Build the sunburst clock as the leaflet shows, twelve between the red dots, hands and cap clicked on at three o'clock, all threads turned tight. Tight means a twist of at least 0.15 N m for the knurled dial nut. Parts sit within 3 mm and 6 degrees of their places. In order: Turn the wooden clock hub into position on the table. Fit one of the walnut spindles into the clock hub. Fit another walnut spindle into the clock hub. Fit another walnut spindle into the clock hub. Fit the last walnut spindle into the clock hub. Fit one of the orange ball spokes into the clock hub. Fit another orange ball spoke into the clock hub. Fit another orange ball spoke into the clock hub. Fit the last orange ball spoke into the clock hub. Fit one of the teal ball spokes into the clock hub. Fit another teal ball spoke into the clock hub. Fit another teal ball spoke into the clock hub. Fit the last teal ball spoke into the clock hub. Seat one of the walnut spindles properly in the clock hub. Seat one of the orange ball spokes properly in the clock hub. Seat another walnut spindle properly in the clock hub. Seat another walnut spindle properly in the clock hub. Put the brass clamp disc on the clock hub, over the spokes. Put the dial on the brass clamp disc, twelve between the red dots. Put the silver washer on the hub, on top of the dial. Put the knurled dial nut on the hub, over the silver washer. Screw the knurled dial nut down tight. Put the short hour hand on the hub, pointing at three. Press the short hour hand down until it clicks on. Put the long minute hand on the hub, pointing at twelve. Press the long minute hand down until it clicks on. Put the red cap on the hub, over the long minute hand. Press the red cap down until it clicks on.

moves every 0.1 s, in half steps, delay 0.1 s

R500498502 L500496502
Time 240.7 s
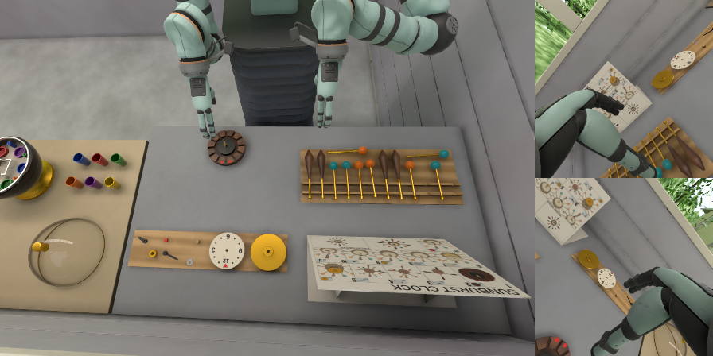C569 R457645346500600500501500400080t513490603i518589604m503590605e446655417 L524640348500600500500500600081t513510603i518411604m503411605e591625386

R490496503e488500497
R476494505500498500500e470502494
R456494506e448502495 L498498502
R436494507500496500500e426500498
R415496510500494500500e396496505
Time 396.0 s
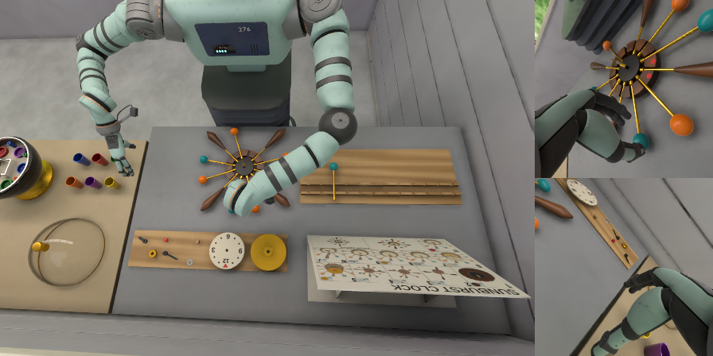C569 R377697343500600500507500400080t513490603i518589604m503590605e344664433 L470703311487596477525481405037t512486605i520436606m505436606e538642337

L612488546510568493500
L612494546508570490500
L614496546507570488500
L614496546507570488500
L614498546505570488500
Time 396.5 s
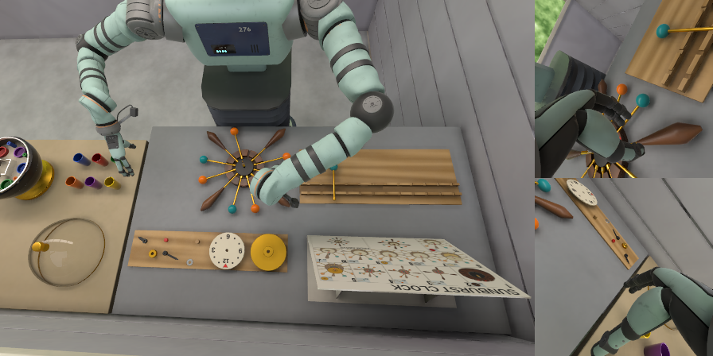C569 R377697343500600500507500400080t513490603i518589604m503590605e344664433 L500702323485599493461488409037t512486605i520436606m505436606e554630339

L612500548505570486500
L612500548503568486500
L610500546501568488500
L604500543499564488500
L592502541499558488500
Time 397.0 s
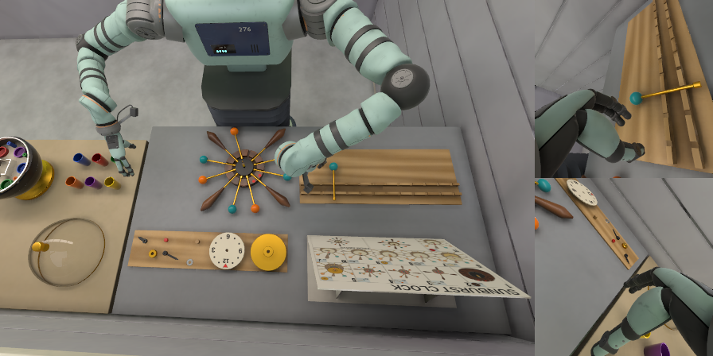C569 R377697343500600500507500400080t513490603i518589604m503590605e344664433 L530702336494600500414495450037t512486605i520436606m505436606e567617346

L576504534499548490500
L561504527498538494500
L543504518498526496500
L525506511500516496500
L512504507500508498500
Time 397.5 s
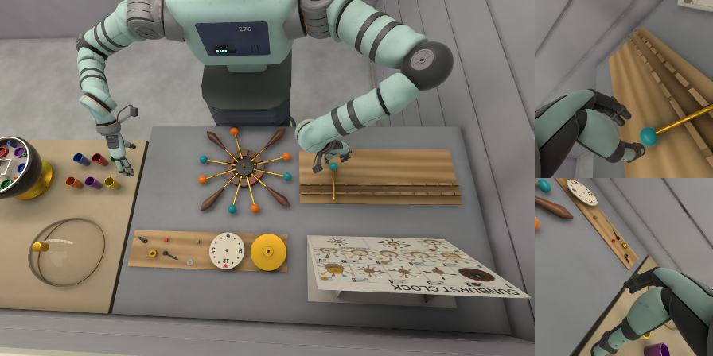C569 R377697343500600500507500400080t513490603i518589604m503590605e344665433 L544704342499600500402499478037t512486605i520436606m505436606e574613351

hold
L502498502
hold
L502500502
L500514498500506498500
L496530496500512498500
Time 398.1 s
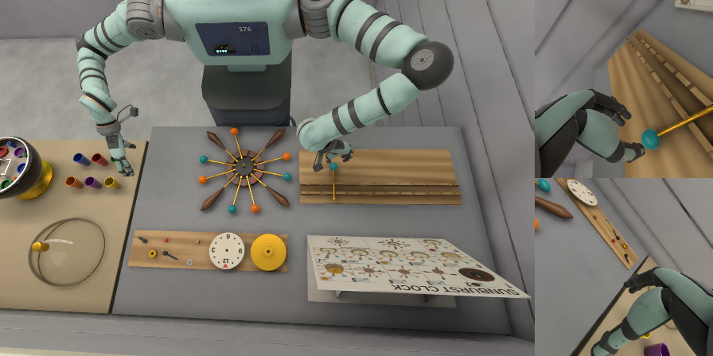C569 R377697343500600500507500400080t513490603i518589604m503590605e344664432 L545706342500600500402500482037t512486605i520436606m505436606e573614350

L496534498500510500500
L500532500
L502528502500502500500
L500524502
L500514502
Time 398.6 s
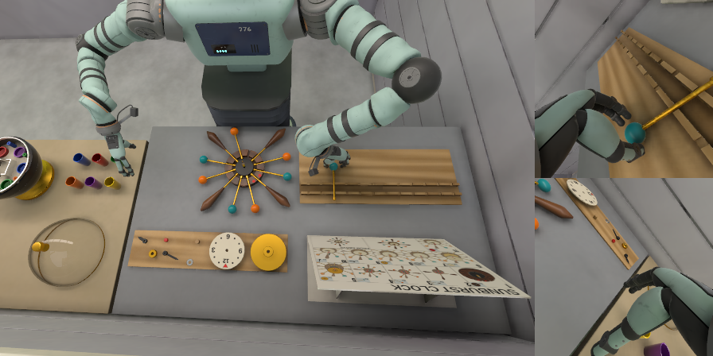C569 R377697343500600500507500400080t513490603i518589604m503590605e344664433 L544715341500600500401500487037t512486605i520436606m505436606e570620347

hold
hold
Lt500497500i500504500m500503500
Lt500491500i500506500m500506500
Lt500495500i500506500
Lt500495500i500506500m500506500
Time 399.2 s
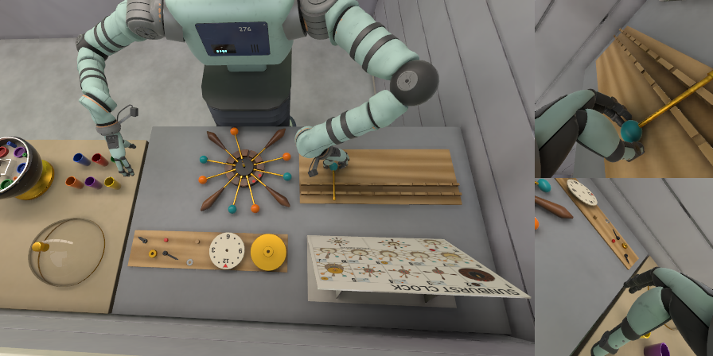C569 R377697343500600500507500400080t513490603i518589604m503590605e344664433 L544716341500600500401500487029t512481605i520440606m505440606e570621347

Lt501500500i500506500m500506500
Lt501495499i499502499m500502499
Lt501487497i499505498m500504498
Lt502479493i499507497m500506496
Li499509498m500507497
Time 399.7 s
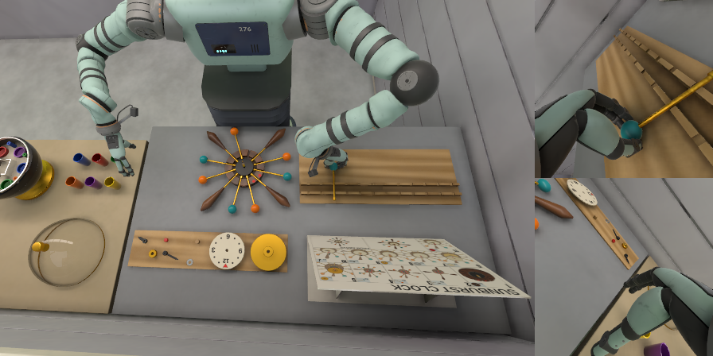C569 R377697343500600500507500400080t513490603i518589604m503590605e344664433 L544716341500600500401500487022t513478604i520444605m505444605e570621347

Lt502480494i499510498m500508497
Lt501482494i498511497m500509497
hold
hold
L502484500
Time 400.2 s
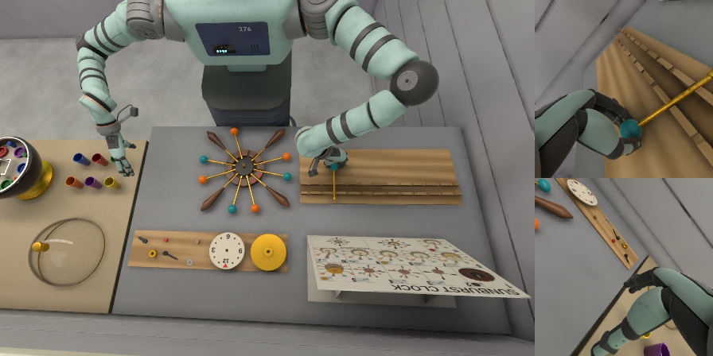C569 R377697343500600500507500400080t513490603i518589604m503590605e344664433 L544716341500600500401500487020t513477604i520444605m505444605e570621347

L500472502
L496462506
L485456511
L453464528502502500500
L420480546504506500500
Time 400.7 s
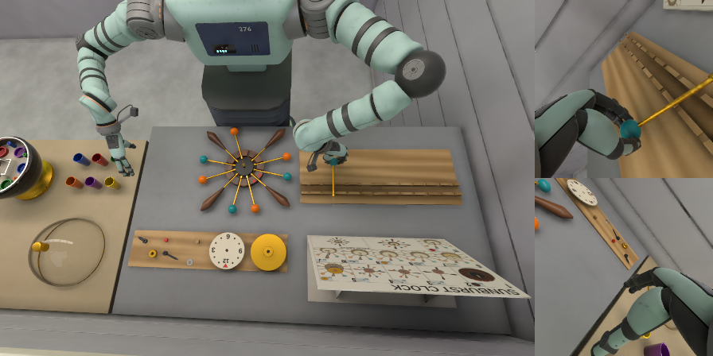C569 R377697343500600500507500400080t513490603i518589604m503590605e344664433 L539707344500600501401500488020t512477604i520444605m505444605e569615347

L401488557504508498500
L393492565504506498500
L389496566506506500500
L386498568506506500500e389558470
L388500568506506500500
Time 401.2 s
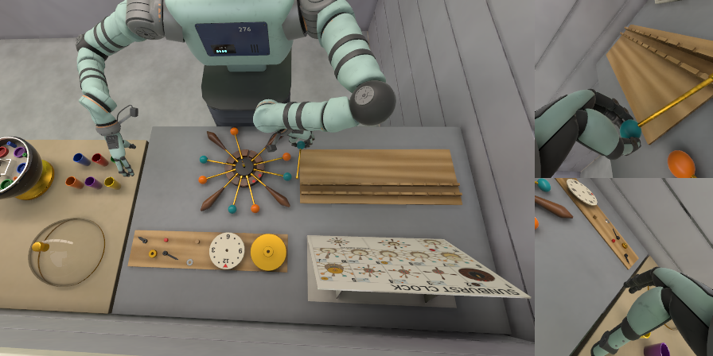C569 R377697343500600500507500400080t513490603i518589604m503590605e344664432 L510705361502600504400502494020t512477604i520444605m505444605e542626336

L389504566506506502500
L395506563506506502500
L403510559506506500500
L419514550
L438516539504504502500
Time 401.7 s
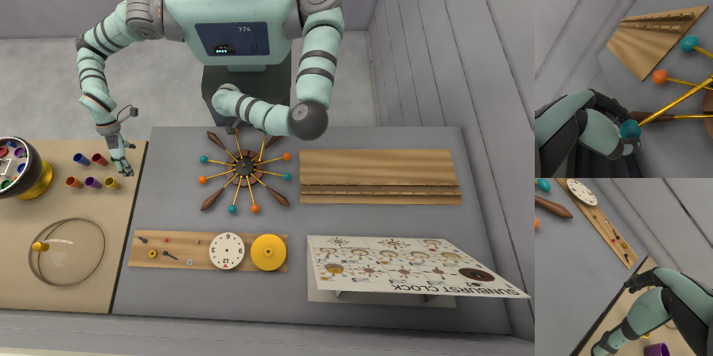C569 R376697343500600500507500400080t513490603i518589604m503590605e344664432 L483708377504600509400504500020t512477604i520444605m505444605e512638337

L461518524
L481518513
L494512508
hold
hold
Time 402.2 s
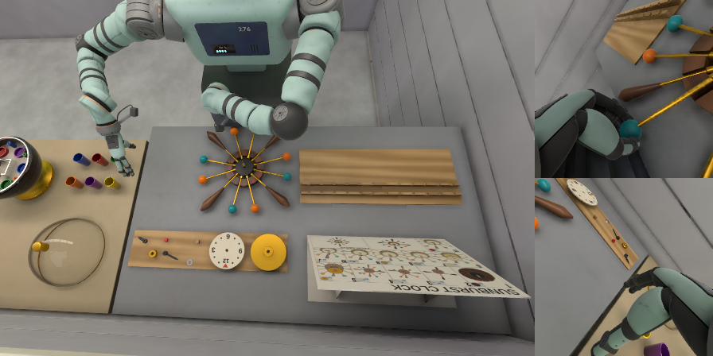C569 R377697343500600500507500400080t513490603i518589604m503590605e344664432 L477712380503599510400503501020t512477604i520444605m505444605e506642340

hold
L500502502494502502500
L500508502488502505500
L500514502488502503500
L502516502
L502514502498500500500
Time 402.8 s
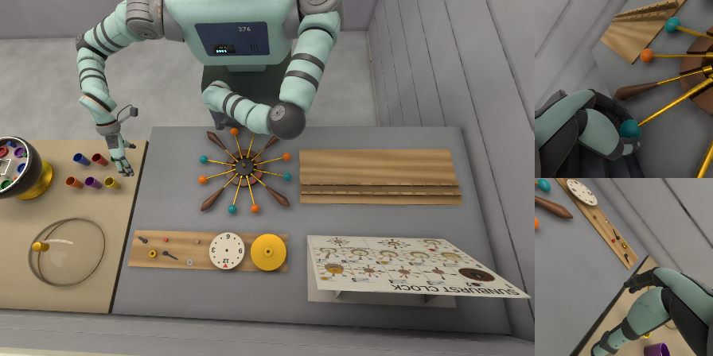C569 R377697343500600500507500400080t513490603i518589604m503590605e344664432 L477715380501600503400501503020t512477604i520444605m505444605e504643341

L502512502t501486496i499508498m500506498e502516502
Lt500495499i500503499m500502499
Lt500501500i500499500m500499500
Lt500501500i500499500m500499500
Lt500502500i500498500m500498500
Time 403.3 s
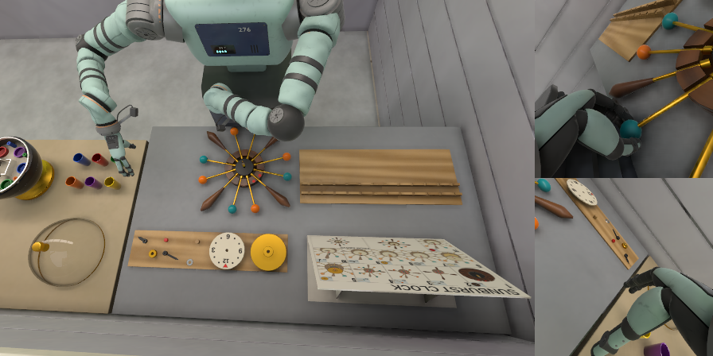C569 R377697343500600500507500400080t513490603i518589604m503590605e344665432 L477717380501600503400501502024t512479604i520443605m505443605e504645341

Lt500502500i500498500m500498500
Lt500506500i499494500m500494500
hold
Li500496500
Lt501502500
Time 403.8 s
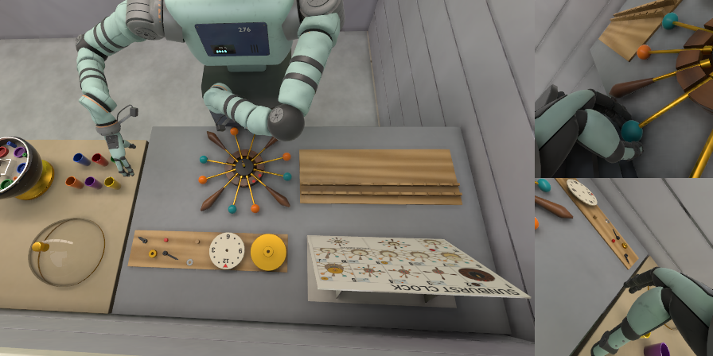C569 R377697343500600500507500400080t513490603i518589604m503590605e344665432 L477717380501600503400501502035t512485604i520436605m505437605e504645341

Lm500499500
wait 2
L502486502
L500472500t500497500i500503500m500503500
L496458498500496500500t500498500i500502500m500501500
L484450495498488500500t500491499i499505499m500504499
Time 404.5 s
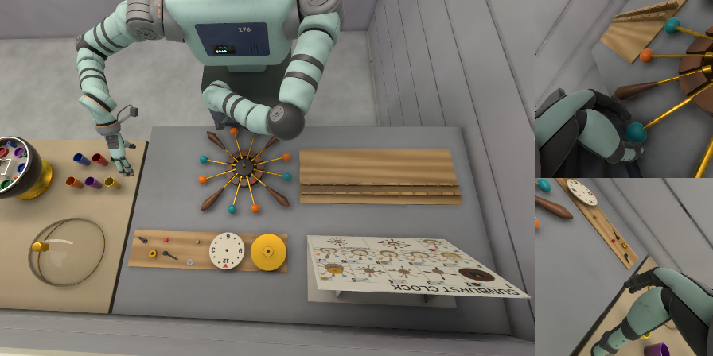C569 R377697343500600500507500400080t513490603i518589604m503590605e344665432 L476712380501600503400501501033t513484604i520438605m505438605e504641340

L449458483498464500500t500497500i500503500m500503500
L414474468498440502500t500495499i500504499m500503499
L400488461498430502500t500501501i500501501m500501501
L402496463498432502500t500497500i500502500m500501500e471534521
L417506470498442502500t501490498i499505499m500505499
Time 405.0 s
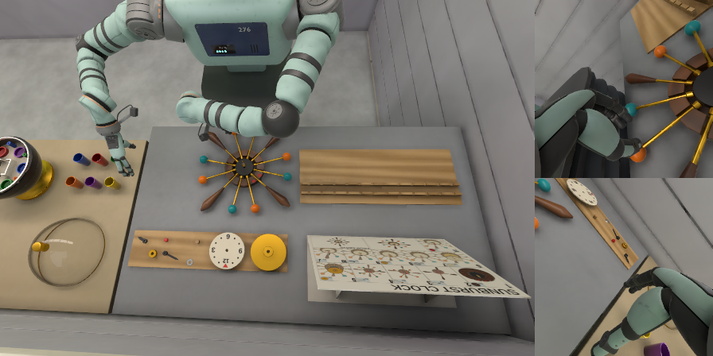C569 R376697343500600500507500400080t513490603i518589604m503590605e344665432 L454706371500600501412500452025t513479604i520442605m505441605e499644343

L435512477498454502500t500501500i500499500m500501500
L459516486498470502500
L480518493498484502500m500498501
L494512498
hold
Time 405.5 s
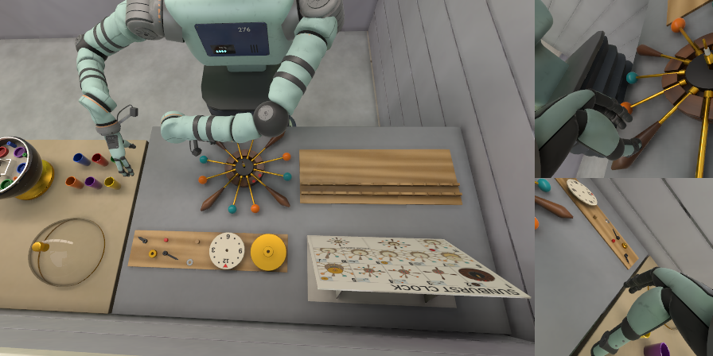C569 R377697343500600500507500400080t513490603i518589604m503590605e344665432 L444710367500600500427500431026t513480604i520441605m505442605e494649347

L502498502498500500500
hold
L502500502
L502512502
L500526500500502500500
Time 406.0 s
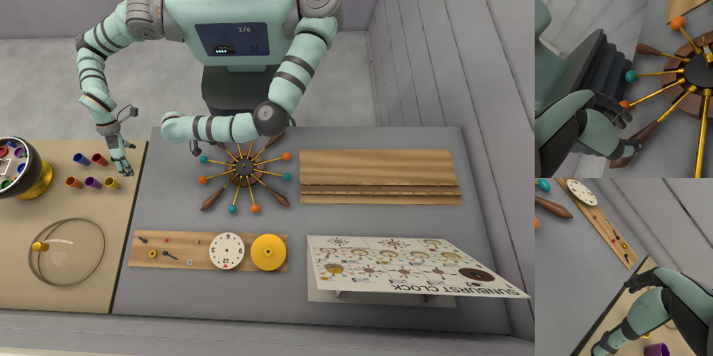C569 R377697343500600500507500400080t513490603i518589604m503590605e344665432 L444711367500600499427499431026t513480604i520441605m505442605e494650347

L500528500
L502524502500500500500
L504512502
L502502502
Lt500497500i500503500m500503500
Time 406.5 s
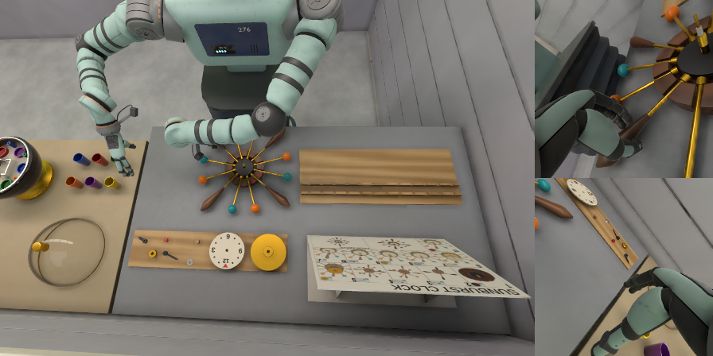C569 R377697343500600500507500400080t513490603i518589604m503590605e344665432 L444717367500600500427500432026t513480604i520441605m505442605e493652349

Lt500495500i500505500m500505500
Li500505500
Lt500496500i500506500m500505500
Lt500497500i500506500m500505500
Lt500501500i500506500m501500500
Lt500499499i500501499m500501499
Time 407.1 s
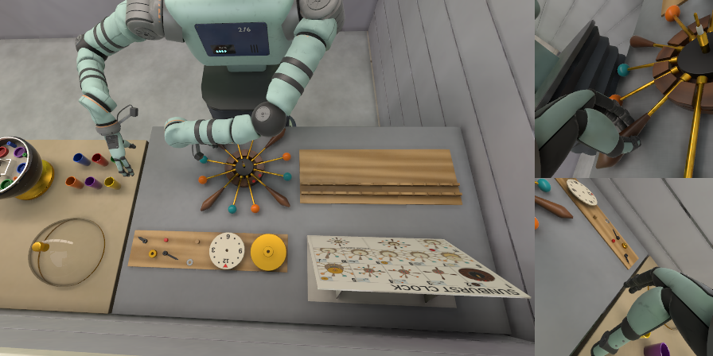C569 R377697343500600500507500400080t513490603i518589604m503590605e344665432 L444717367500600500427500432015t513476605i520449606m505447606e493652349

Lt500494498i500501499m500503498
Lt501488497i499503498m499505498
hold
Lm500505498
Li499504499
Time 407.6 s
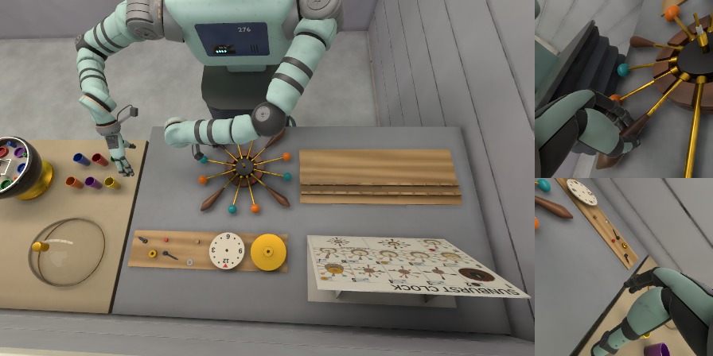C569 R377697343500600500507500400080t513490603i518589604m503590605e344665432 L444717367500600500427500432013t513474604i520449605m505447605e493652349

L500496500
L498496500500496500500
L498498502500492500500
L500498502
L502498500500498500500t500493498i500503499m500504498
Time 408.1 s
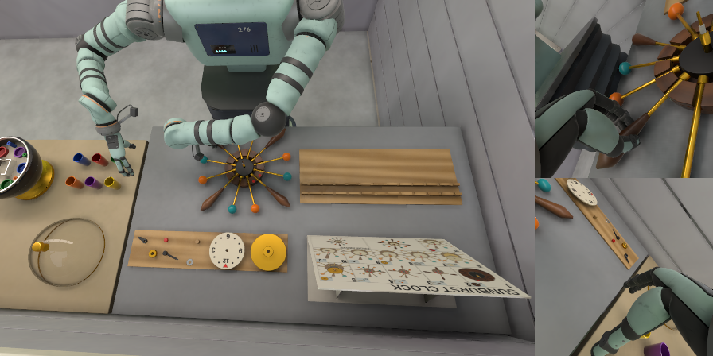C569 R377697343500600500507500400080t513490603i518589604m503590605e344665432 L443717367500600500429500429013t513474604i519449605m506447605e493653349

Lt500498500i500501500m500501500
Lt500501500i500499500m500499500
Lt500501500i500498500m500499500
L502496502t500502500i500498500m500498500
Lt500502500i500497500m500497500
Lt500504500i500496500m500496500
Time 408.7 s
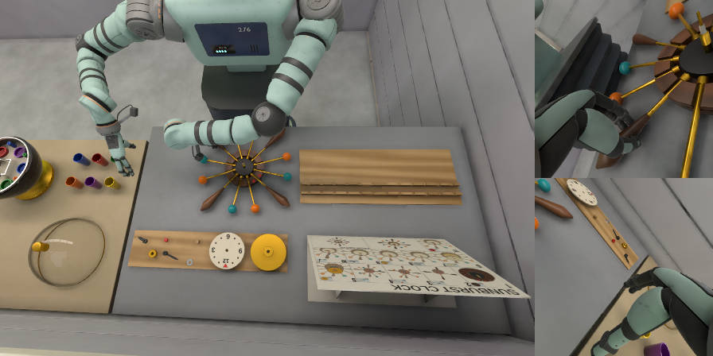C569 R377697343500600500507500400080t513490603i518589604m503590605e344665432 L443717367500600500430500429018t513477604i520446605m506445605e493653349

Lt500503500i500495500
hold
Lt500501500
L502498502
Lt500501500
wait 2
L502486502t500505500i500495500m499494500
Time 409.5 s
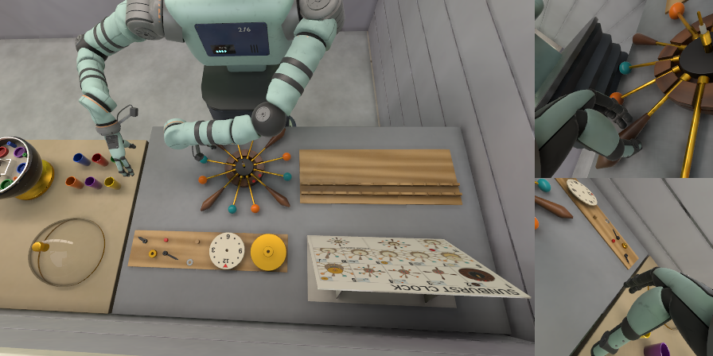C569 R377697343500600500507500400080t513490603i518589604m503590605e344665432 L443717367500600500430500429026t512480604i520441605m506442605e493653349

L502472500500498500500
L500462494500492500500
L497456486500482500500
L490458467500464500500e511472485
L482462451500444500500t500501500e515474485
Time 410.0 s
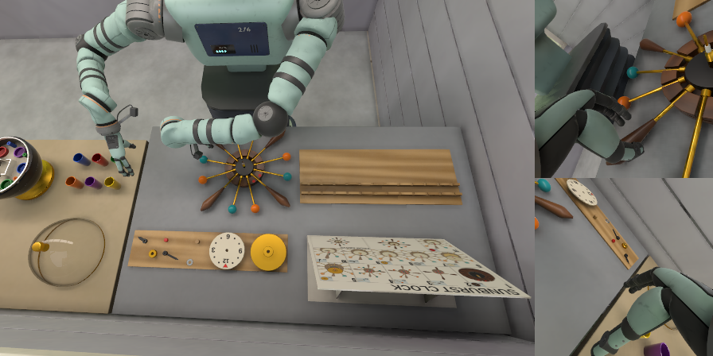C569 R377697343500600500507500400080t513490603i518589604m503590605e344665432 L442709364500600500438500422036t512484604i520437605m505436605e495647346

L479470439500432502500
L477482433500426502500
L479494431500422500500
L477500431500422500500
L479504437498428502500
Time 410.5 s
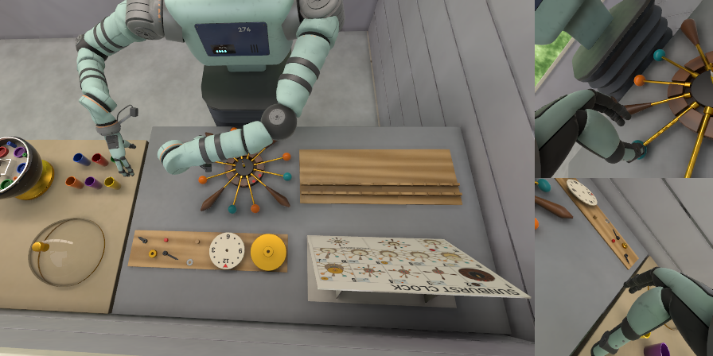C569 R377697343500600500507500400080t513490603i518589604m503590605e344665432 L436704346501600501500501400036t512485604i520437605m505436605e501650344

L483506443498436502500
L486512453498448500500
L488520465498460500500
L493522480498474502500
L498518492498488502500
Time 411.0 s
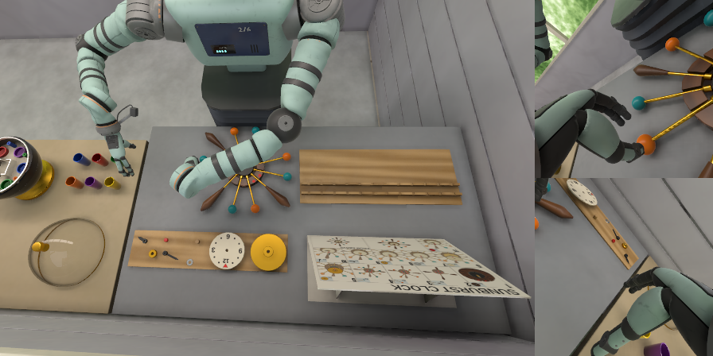C569 R377697343500600500507500400080t513490603i518589604m503590605e344664432 L431708333501600501549500413036t512485604i520437605m505436605e503655345

L502510498
hold
hold
hold
L500508504500502500500
L500518506500504500500
